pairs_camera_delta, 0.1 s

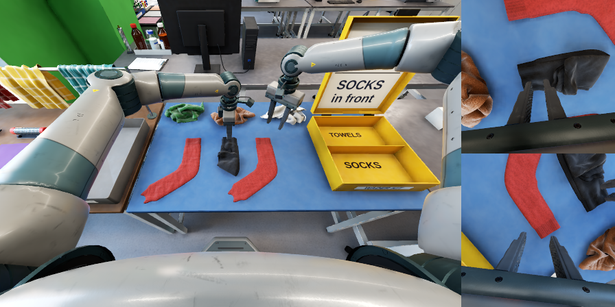R 197 -135 682, 0 57 82, -76 -53 37, 48. L -6 -94 758, 0 58 81, -1 81 -58, 22. Base. Head 0 54. Camera 651, 0 -58 -82

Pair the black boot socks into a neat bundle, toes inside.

R: position x=+0 y=+0 z=+0 | L: position x=+0 y=-2 z=+4 rotation rx=-0.3 ry=+0.2 rz=-0.1 | base forward=+0 left=+0 turn_left=+0.0
